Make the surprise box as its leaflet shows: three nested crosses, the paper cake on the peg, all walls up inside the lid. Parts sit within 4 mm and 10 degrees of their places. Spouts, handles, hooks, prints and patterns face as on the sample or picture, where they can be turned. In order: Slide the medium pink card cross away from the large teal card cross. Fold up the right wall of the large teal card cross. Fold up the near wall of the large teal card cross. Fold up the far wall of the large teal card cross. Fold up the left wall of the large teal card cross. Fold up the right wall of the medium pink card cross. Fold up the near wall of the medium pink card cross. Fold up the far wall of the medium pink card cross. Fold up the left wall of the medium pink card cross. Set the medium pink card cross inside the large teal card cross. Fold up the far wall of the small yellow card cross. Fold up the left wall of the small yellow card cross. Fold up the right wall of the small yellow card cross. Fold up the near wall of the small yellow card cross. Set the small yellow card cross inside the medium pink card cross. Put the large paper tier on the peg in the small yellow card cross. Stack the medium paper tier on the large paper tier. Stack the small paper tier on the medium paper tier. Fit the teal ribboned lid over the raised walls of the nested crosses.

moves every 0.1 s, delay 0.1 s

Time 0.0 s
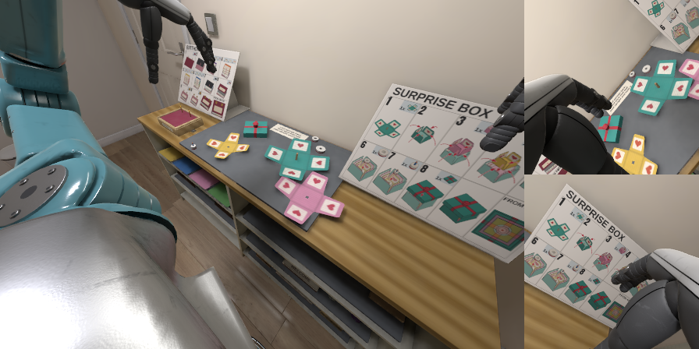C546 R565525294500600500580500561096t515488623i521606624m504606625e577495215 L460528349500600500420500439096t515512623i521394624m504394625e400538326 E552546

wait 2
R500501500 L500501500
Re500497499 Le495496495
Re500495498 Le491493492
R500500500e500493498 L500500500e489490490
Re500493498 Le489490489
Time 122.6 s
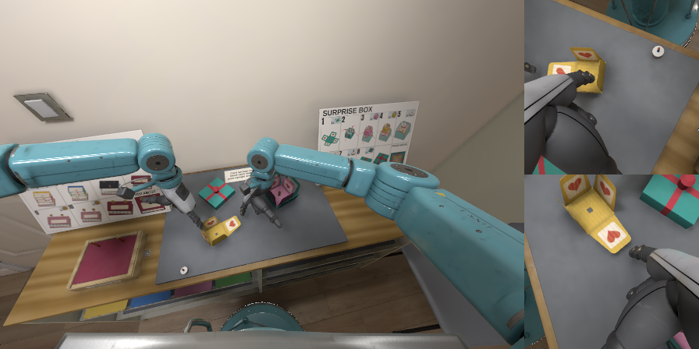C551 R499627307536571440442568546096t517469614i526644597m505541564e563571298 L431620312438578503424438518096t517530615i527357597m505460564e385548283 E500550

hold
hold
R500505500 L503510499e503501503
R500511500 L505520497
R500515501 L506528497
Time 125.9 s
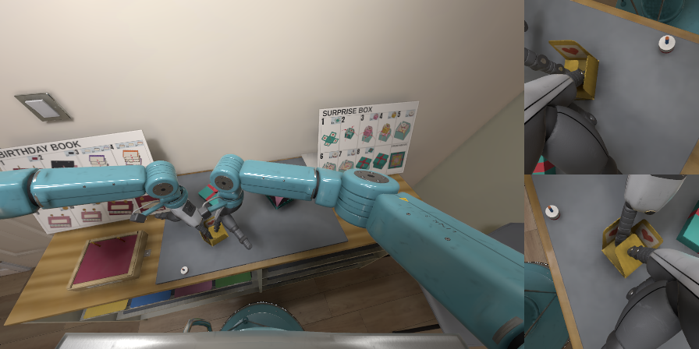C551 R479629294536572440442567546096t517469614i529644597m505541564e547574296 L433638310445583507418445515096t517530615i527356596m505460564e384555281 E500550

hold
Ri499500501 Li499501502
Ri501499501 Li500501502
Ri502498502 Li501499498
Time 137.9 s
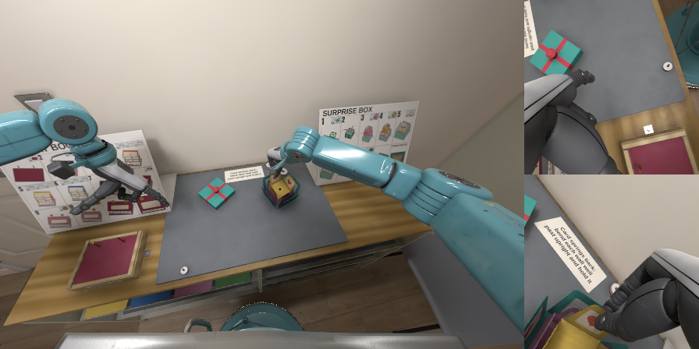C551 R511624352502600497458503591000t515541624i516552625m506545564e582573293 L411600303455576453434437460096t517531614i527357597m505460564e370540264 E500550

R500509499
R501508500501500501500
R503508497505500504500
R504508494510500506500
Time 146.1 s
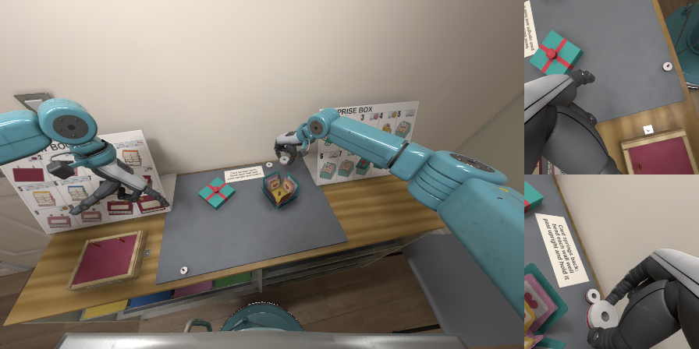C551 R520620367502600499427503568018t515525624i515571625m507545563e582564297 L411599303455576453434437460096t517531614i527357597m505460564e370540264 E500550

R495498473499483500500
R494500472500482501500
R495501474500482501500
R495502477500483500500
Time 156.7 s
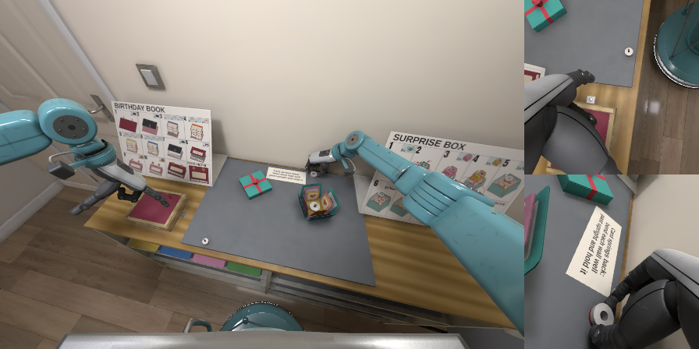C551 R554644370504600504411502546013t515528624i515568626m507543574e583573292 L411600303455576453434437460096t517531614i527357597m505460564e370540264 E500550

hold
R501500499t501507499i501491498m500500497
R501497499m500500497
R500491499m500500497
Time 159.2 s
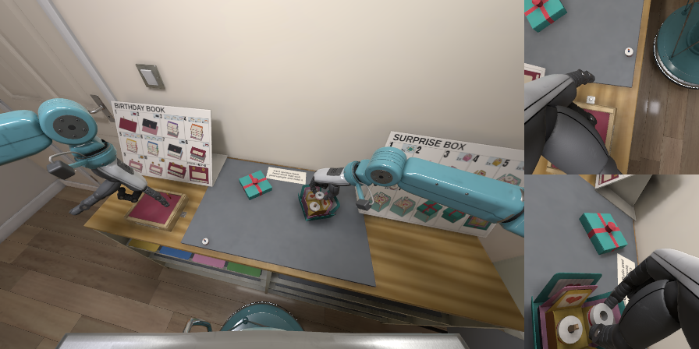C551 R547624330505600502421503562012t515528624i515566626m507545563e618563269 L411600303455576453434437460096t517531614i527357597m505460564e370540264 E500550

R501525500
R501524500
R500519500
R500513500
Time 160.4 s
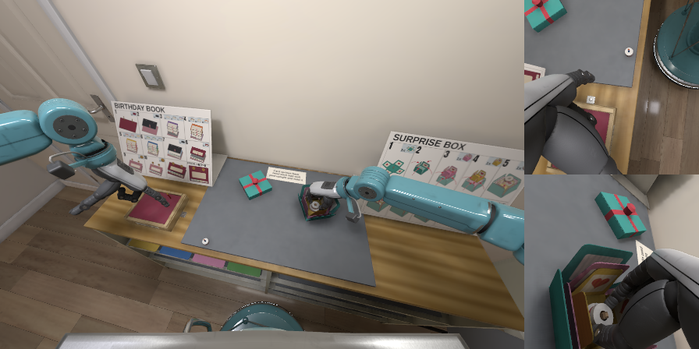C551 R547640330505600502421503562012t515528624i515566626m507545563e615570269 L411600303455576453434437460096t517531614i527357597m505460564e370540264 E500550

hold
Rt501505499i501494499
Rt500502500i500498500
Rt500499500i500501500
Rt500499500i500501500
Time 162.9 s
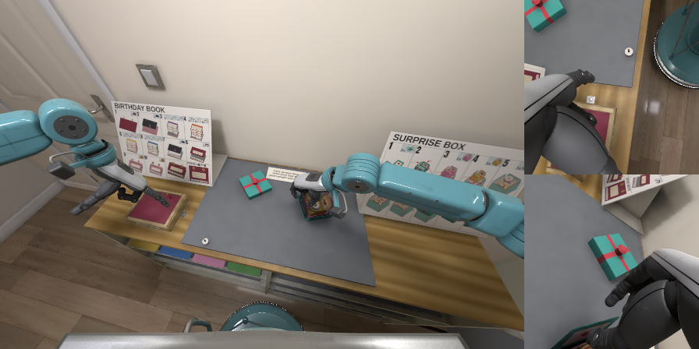C551 R526624323505600501422503563019t515524624i515571626m506543574e606572278 L411600303455576453434437460096t517531614i527357597m505460564e370540264 E500550

R449506483499501501500e464518519
R449506483499501501500
R449505483
R449505482500501501500
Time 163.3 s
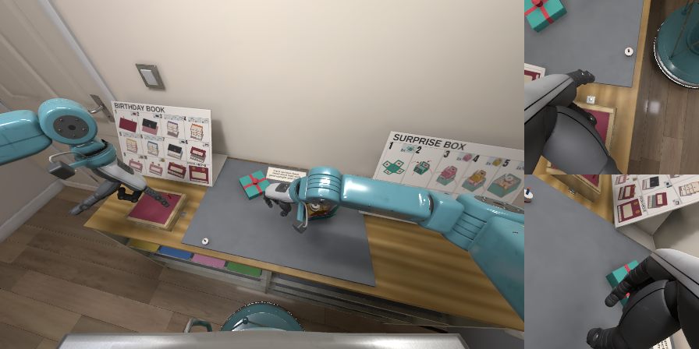C551 R507626317504600500423503564019t515524624i515571626m506543574e595577283 L411599303455576453434437460096t517531614i527357597m505460564e370540264 E500550

R449505483
R449505483499501501500
R449505483e452511505
R449505483500501501500e451508503
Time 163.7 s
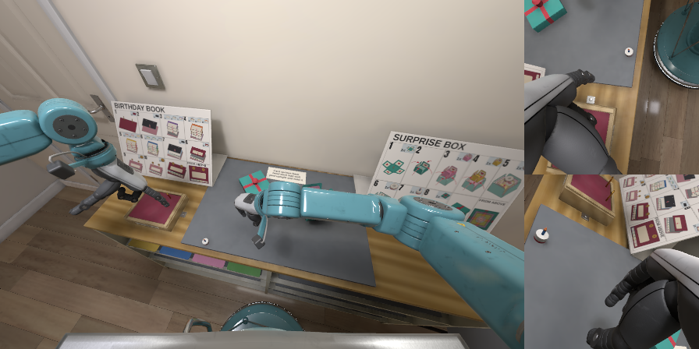C551 R486628310503600500424503565019t515524624i515571626m506543574e576585287 L411599303455576453434437460096t517531614i527357597m505460564e370540264 E500550

R450506483500501501500e451507499
R451506483499502501500e452507495
R453507484e454505493
R462510487
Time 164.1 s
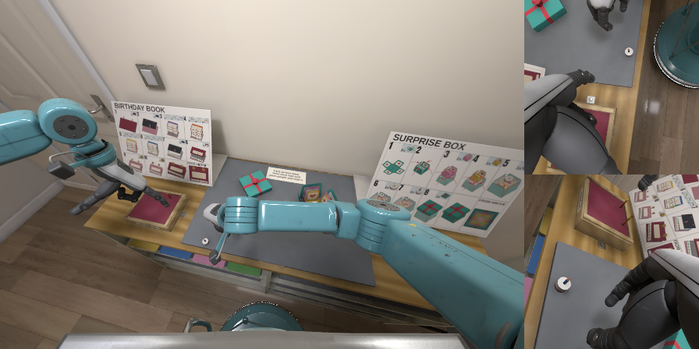C551 R465631303503600498425503566019t515524624i515571626m506543574e555588287 L411599303455576453434437460096t517531614i527357597m505460564e370540264 E500550

R473512491
R486509495
hold
hold
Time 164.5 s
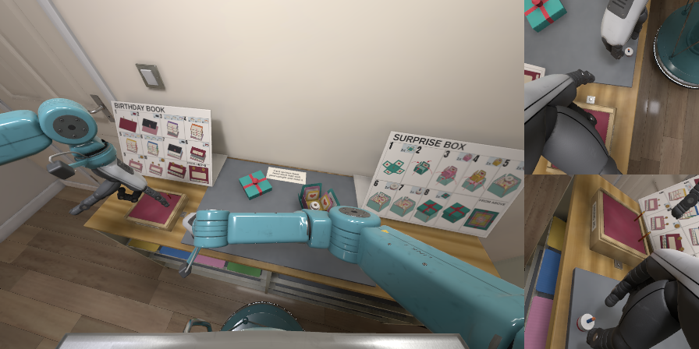C551 R453635299502600498426503567019t515524624i515571626m506543574e543589284 L411599303455576453434437460096t517531614i527357597m505460564e370540264 E500550

hold
R500506500
R500512500
R500516500
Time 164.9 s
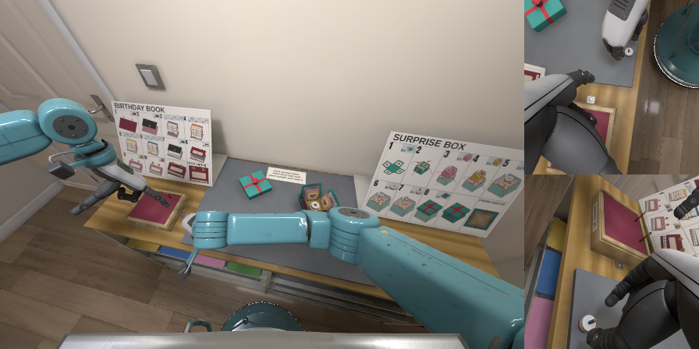C551 R453636299502600498426503567019t515524624i515571626m506543574e543590284 L411599303455576453434437460096t517531614i527357597m505460564e370540264 E500550

R500516501
R500515501
R500512500
R500507500
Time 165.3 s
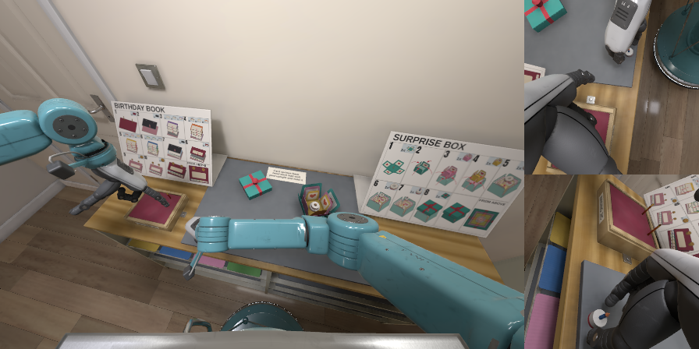C551 R453642299502600498426503567019t515524624i515571626m506543574e543592282 L411599303455576453434437460096t517531614i527357597m505460564e370540264 E500550

hold
hold
Rt500505500i500493500
hold
Rt500505500i501493500
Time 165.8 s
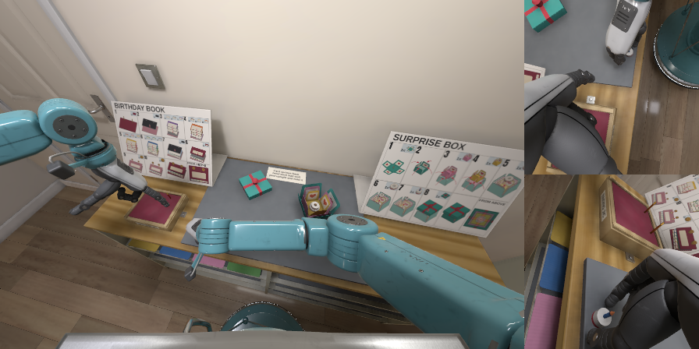C551 R452644299502600499426502567018t515524624i515570626m506543574e543592281 L411599303455576453434437460096t517531614i527357597m505460564e370540264 E500550

Rt500505500i501491499
Rt500504500i501490499
Rt500504500i501491499
Rt500504500i501492499
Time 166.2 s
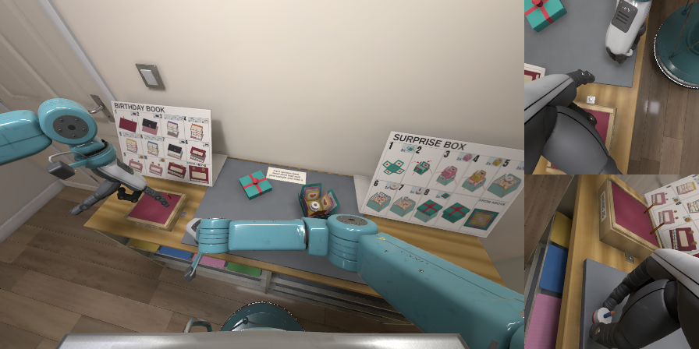C551 R452643299502600499426502567008t516531624i515564626m506544574e543592281 L411599303455576453434437460096t517531614i527357597m505460564e370540264 E500550

Rt500502499i501494498
Rt500506498i501490497m500500498
Rt500508497i501490496m500500497
R501500500i502491497
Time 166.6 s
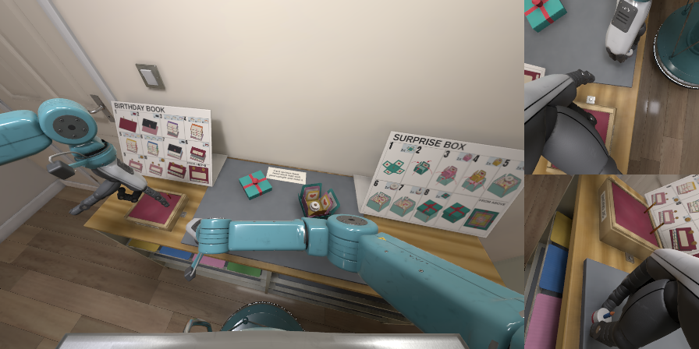C551 R452644299502600499426502567006t515531624i515561626m506544573e543592281 L411599303455576453434437460096t517531614i527357597m505460564e370540264 E500550

R501496500m500500497
R501490500t501508498m500500497
R500485500m500500497
R504483501
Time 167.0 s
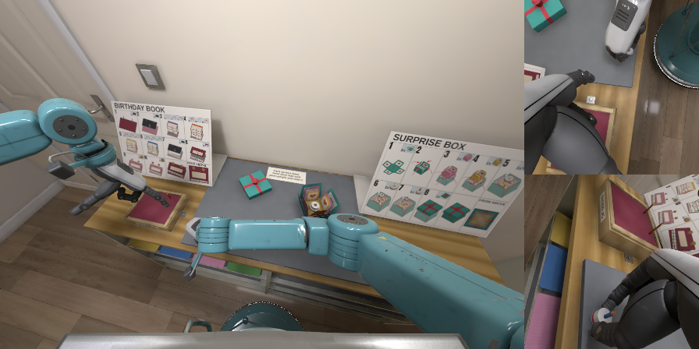C551 R453642299502600498426503567006t515531624i516561625m507544570e543592282 L411599303455576453434437460096t517531614i527357597m505460564e370540264 E500550

R510481503t502508498m500500497e510492509
R521480508e520492512
R532480511e531492512
R540484513i500492498m500500497
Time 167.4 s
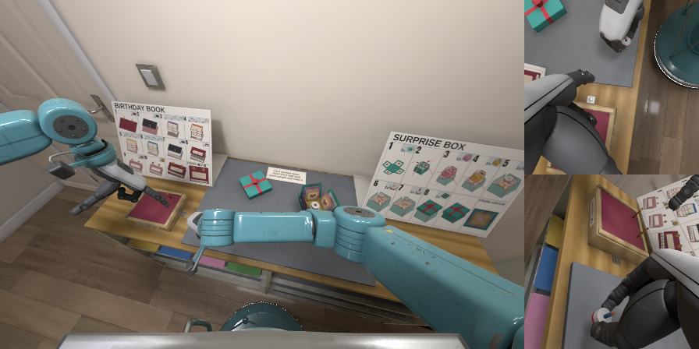C551 R457634301502600499426502567006t515531624i516561625m507544567e548589285 L411600303455576453434437460096t517531614i527357597m505460564e370540264 E500550

R544489515500499500500
R545494515
R546495516499499500500t501509498m500501498
R546495515
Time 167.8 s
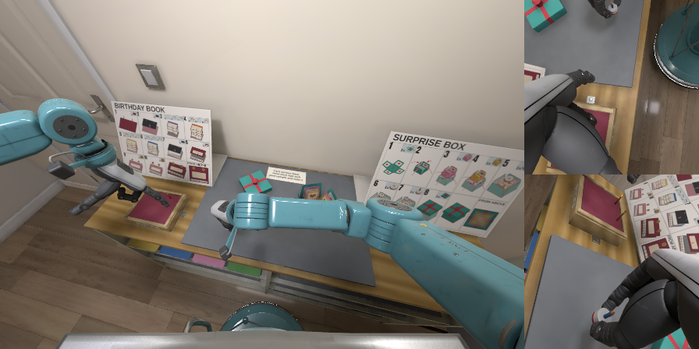C551 R477629307502600499425502566006t516531624i515561626m507544564e570586287 L411600303455576453434437460096t517531614i527357597m505460564e370540264 E500550

R546495515500499500500e544486498
R546496515500499499500
R546496516500499499500
R546496516500499500500
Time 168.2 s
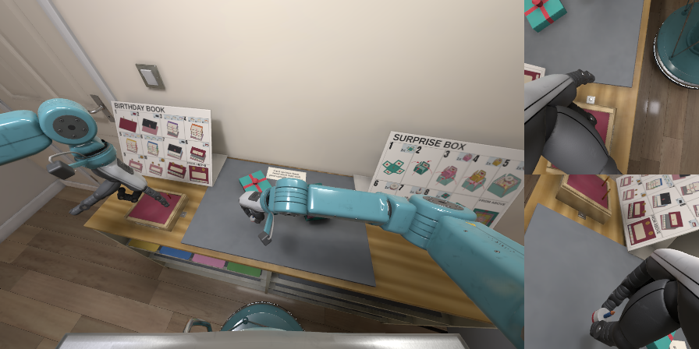C551 R494627313502600498424502565006t516532624i515561626m507545563e584582286 L411599303455576453434437460096t517531614i527357597m505460564e370540264 E500550

R546495515500499500500
R546495515500499500500
R546495516
R546496516499499500500
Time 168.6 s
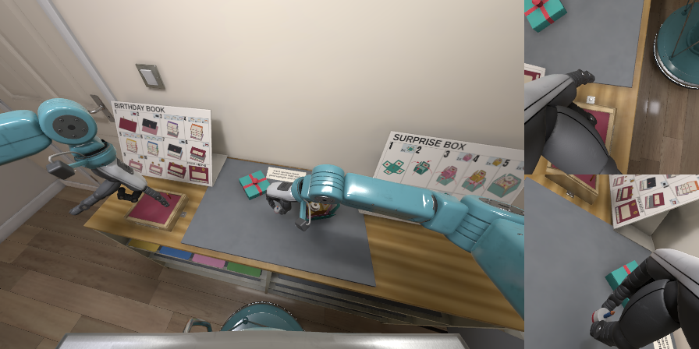C551 R515625320502600499423502564006t516532624i515561626m507545563e603574279 L411599303455576453434437460096t517531614i527357597m505460564e370540264 E500550

R546496516499499499500
R546496515500499499500e525479485
R545496515500498500500
R541498514
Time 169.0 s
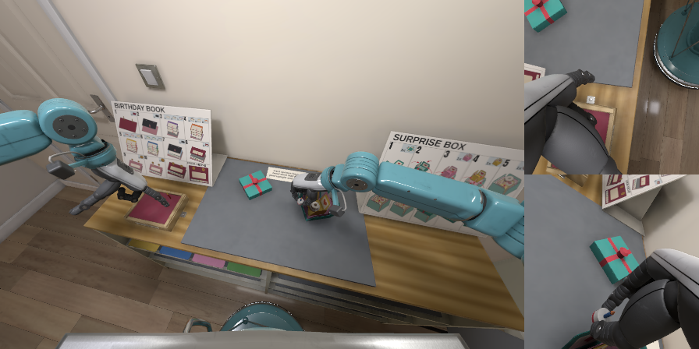C551 R532623325502600498422503563006t516532624i515561626m507545563e612568274 L411600303455576453434437460096t517531614i527357597m505460564e370540264 E500550

R534501511
R523502508
hold
hold
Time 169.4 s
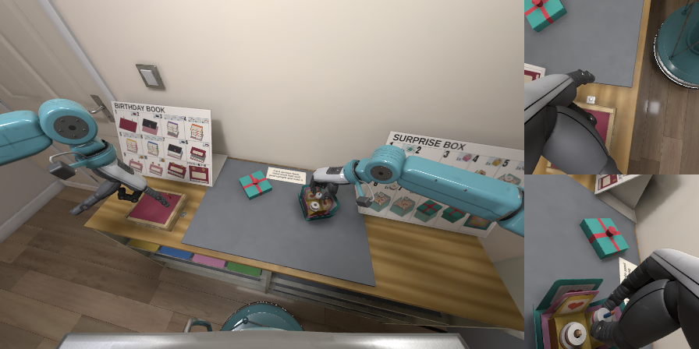C551 R546623330502600498421502562006t516532624i515561626m507545563e618563269 L411600303455576453434437460096t517531614i527357597m505460564e370540264 E500550

R500500500
hold
R500502500
R500510500
R499520499
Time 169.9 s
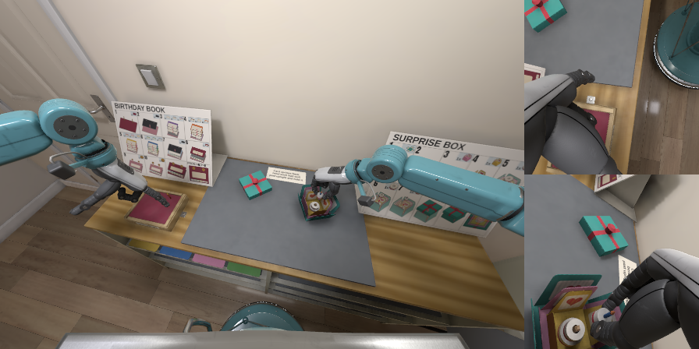C551 R547624330502600498421503562006t516532624i515561626m507545563e618563269 L411600303455576453434437460096t517531614i527357597m505460564e370540264 E500550

R499525499
R500525500
R500519500
R500514500
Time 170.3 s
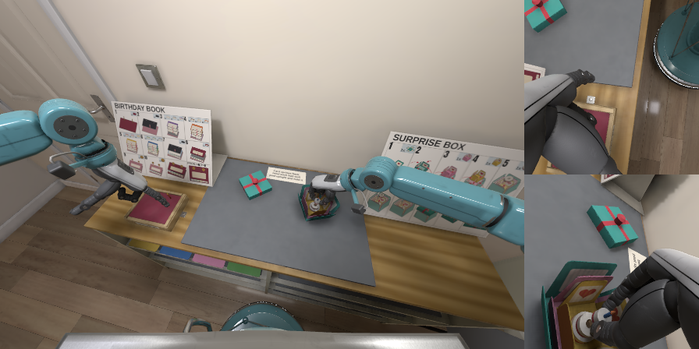C551 R547634330502600498421503562006t516532624i515561626m507545563e616567269 L411600303455576453434437460096t517531614i527357597m505460564e370540264 E500550

R500509500
R500508500
R500505500
hold
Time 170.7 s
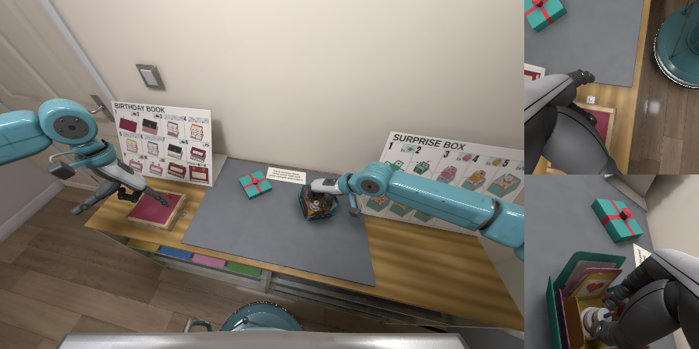C551 R547638330502600498421503562006t516532624i515561626m507545563e615569269 L411600303455576453434437460096t517531614i527357597m505460564e370540264 E500550

hold
R499500500
hold
hold
hold
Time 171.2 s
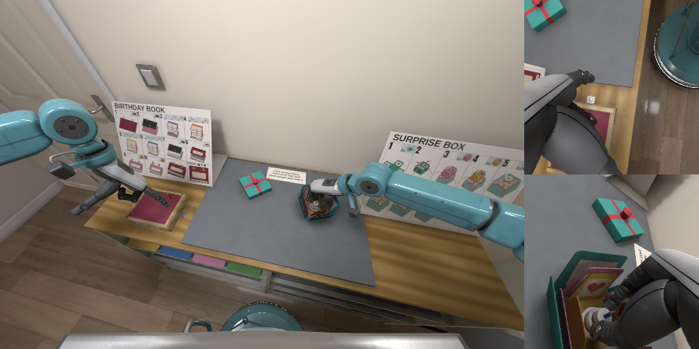C551 R546638330502600498421503562006t516532624i515561626m507545563e615570269 L411600303455576453434437460096t517531614i527357597m505460564e370540264 E500550

Rt501504499i501496499
Rt500499500i500499500
Ri500501500
Rt500499500i500502500
Rt500498500i500502500
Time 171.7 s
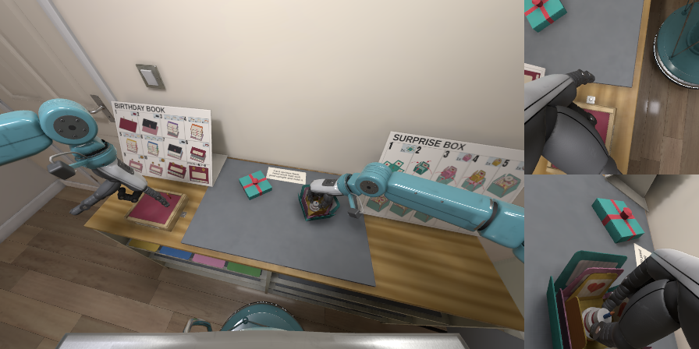C551 R546638330502600498421503562009t515530624i515562626m507545563e615570269 L411600303455576453434437460096t517531614i527357597m505460564e370540264 E500550

Rt500497500i499503500
Rt500497500i499503500
Rt500499500i500503500m500500502
Rm500499507
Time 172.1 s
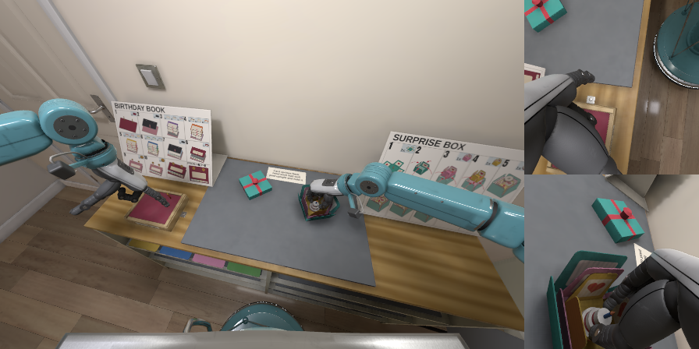C551 R546638330502600498421503562013t515527624i515565626m507545563e615570269 L411600303455576453434437460096t517531614i527357597m505460564e370540264 E500550

Ri500501499m500499505
R500497500m500499507
R500491500m499500505
R500483500m499500505
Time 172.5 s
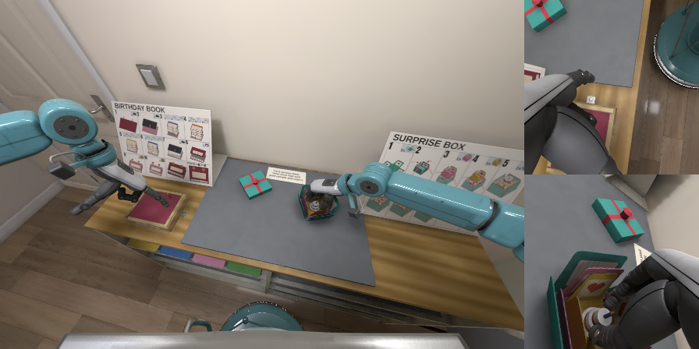C551 R546638330502600498421503562013t515527624i515567625m507544569e615570269 L411600303455576453434437460096t517531614i527357597m505460564e370540264 E500550

R500476500i500499500
R501472500m500500502
R501470500e506485502
R500476500
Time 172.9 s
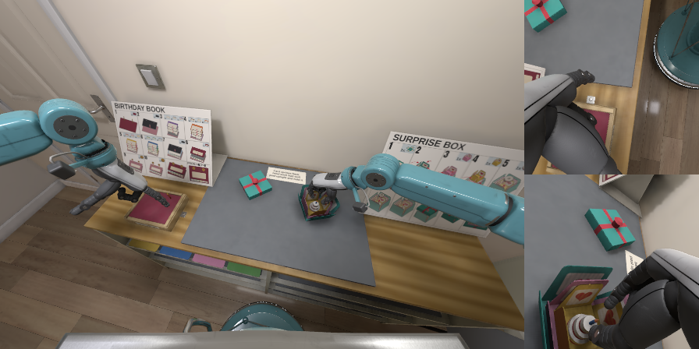C551 R547629330502600498421503562013t515527624i515567625m506543573e617566269 L411600303455576453434437460096t517531614i527357597m505460564e370540264 E500550

R500487500
R500497500
hold
hold
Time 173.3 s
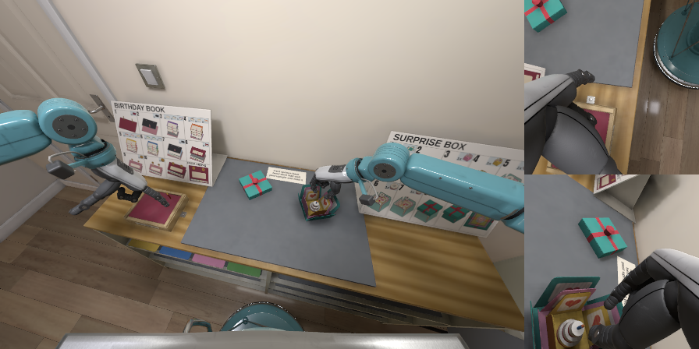C551 R547622330502600498421503562013t515527624i515566625m506543574e618562269 L411599303455576453434437460096t517531614i527357597m505460564e370540264 E500550

hold
Lt500499501i499505506m500501504
Lt499493504i497514515m500501522
Lt498487506i495529523m499474552
Lt498486506i495530520m499441555
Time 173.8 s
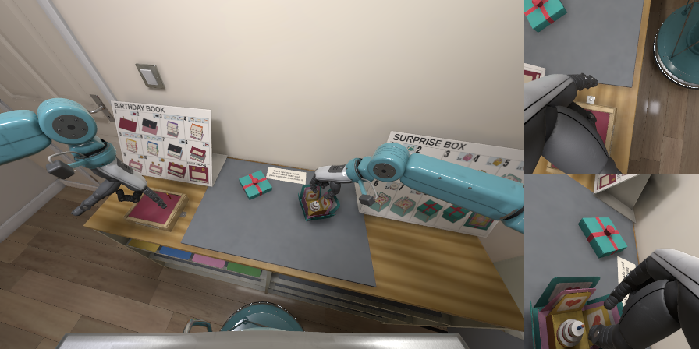C551 R547622330502600498421503562013t515527624i515566625m506543574e618562269 L411599303455576453434437460096t517526617i525365606m505462578e370540264 E500550

Lt499488505i497524513m499442537
Lm500460511
Lm500480500
Lm500489499
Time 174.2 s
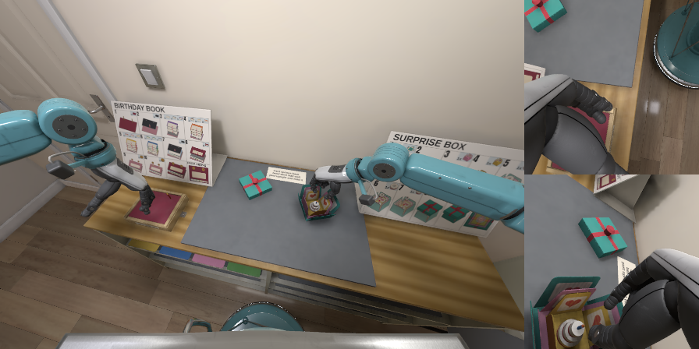C551 R547622330502600498421503562013t515527624i515566625m506543574e618562269 L411599303455576453434437460096t516513623i521398625m504402626e370540264 E500550

Rt500497500i500503500 L502501501t500497501i500501500m500503499
R502498498500501499500t500496500i500504500 L510503506502500498500t500492502i500506500m500511500
R505497496499502499500 L520506513504500496500t500489501i500508500m500512500
R507495494499503499500 L530510520506500495500t499488501i500507499m500512500
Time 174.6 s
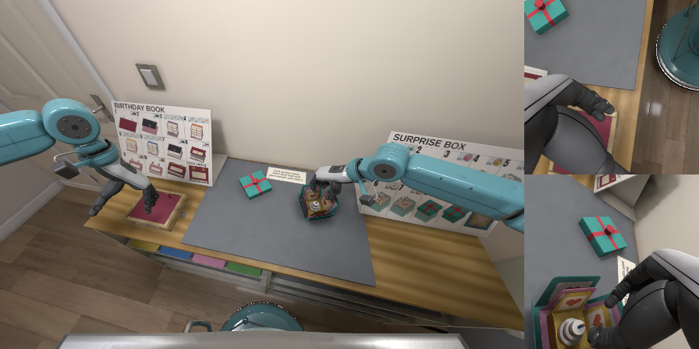C551 R547621329503600498422503562017t515525624i515569625m506544574e618562269 L414600305457578455433439459089t516507624i521403627m504404625e371540265 E500550

R509494493498504499500 L537513525507500494500t499490500i500508499m500512500
R511493492498505498500 L542514527507501493500t500490500i500509500m500512500
R512493491497505498500 L544514528508501492500t500490500i500511500m500512500
R513492489497506498500 L544515528508501492500t500490500i500511500m500505500e520508524
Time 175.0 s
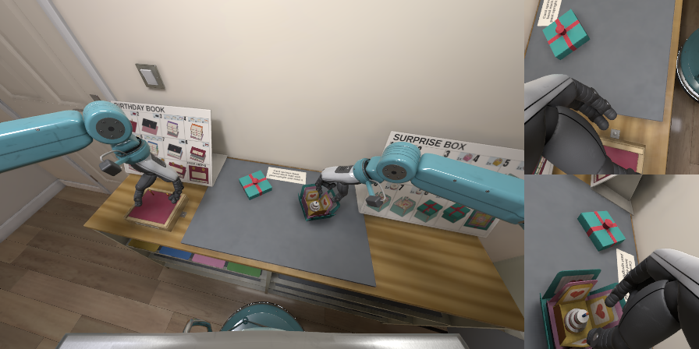C551 R551619326505600495426507567019t515523624i515570625m506544574e621560266 L430606315463585462427449454063t515494625i521414626m504418625e376543274 E500550

R514491488497506497500 L543515528508500492500t500491500i500509500m500505500e521507523
R515490488497507497500 L543515528508500492500t500492500e522508522
R515491488497507497500 L543515528509500492500t500498499i500503499m500504499
R515491487497507497500 L543515528509501492500t501484497i500512497m500507498
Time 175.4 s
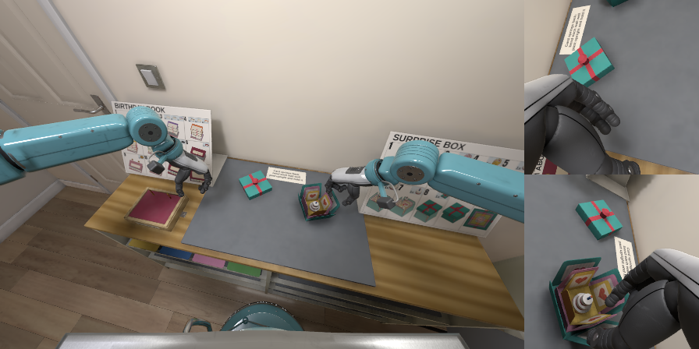C551 R557615321507599490433512573019t515523624i515570625m506544574e624557262 L448612327473592472422462450044t515484625i521424626m504424625e386546284 E500550

R515491487496507498500 L543514528509501492500t500499500i500501500m499500500
R516490487496507498500 L543515528508500492500i500497501m500498501
R515490488497506497500 L543515528508500492500
R514491489497506497500 L543515528509500492500e530514515
